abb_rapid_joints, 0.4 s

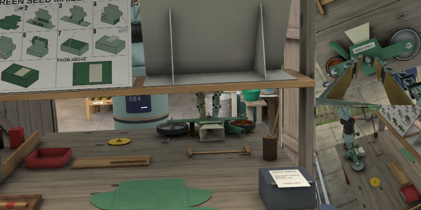R joints -30 41 124 0 15 -122, 570 314 942, 0 0 -100, -46 -89 0, 41. Torso joints 231. Camera 2398 171 1363, -98 -3 -21, -2 100 -5
MoveAbsJ [-30.2,40.7,124.2,-0.3,15.0,-121.8], vmax, fine, tool0;
g_MoveTo 41.0;
Set_torso [231.5];

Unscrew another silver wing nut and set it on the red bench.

MoveAbsJ [-30.3,40.7,124.1,-0.5,15.1,-85.0], vmax, fine, tool0;
